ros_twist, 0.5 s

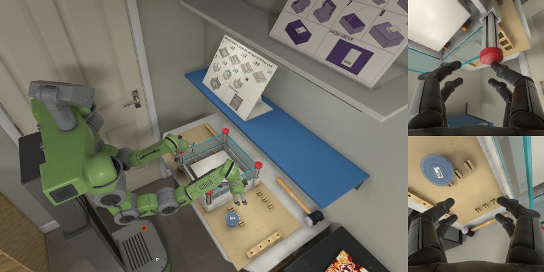R 618 -332 172, 33 -7 -94, 52 84 12, 78, tips 18 -47 147, 18 47 147, -18 47 147, -18 -47 146. L 511 71 218, 50 45 -74, -70 72 -4, 53, tips 18 34 147, 18 -35 147, -18 -34 146, -18 34 146. Base. Camera 117 -812 1240, 36 61 -70, 86 -51 0

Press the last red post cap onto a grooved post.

right_twist: {linear: {x: -0.132, y: -0.075, z: -0.112}, angular: {x: 0.24, y: 0.53, z: -0.62}}
right_gripper: {position: 0.078}
right_thumb: {thumb_x: 0.000, thumb_y: 0.000, thumb_z: 0.000}
right_index: {index_x: 0.000, index_y: 0.000, index_z: 0.000}
right_middle: {middle_x: 0.000, middle_y: 0.000, middle_z: 0.000}
right_ring: {ring_x: 0.000, ring_y: 0.000, ring_z: 0.000}
left_twist: {linear: {x: 0.000, y: 0.000, z: 0.000}, angular: {x: 0.00, y: 0.00, z: 0.00}}
left_gripper: {position: 0.038}
left_thumb: {thumb_x: 0.000, thumb_y: 0.000, thumb_z: 0.000}
left_index: {index_x: 0.000, index_y: 0.000, index_z: 0.000}
left_middle: {middle_x: 0.000, middle_y: 0.000, middle_z: 0.000}
left_ring: {ring_x: 0.000, ring_y: 0.000, ring_z: 0.000}
cmd_vel: {linear: {x: 0.000, y: 0.000}, angular: {z: 0.000}}
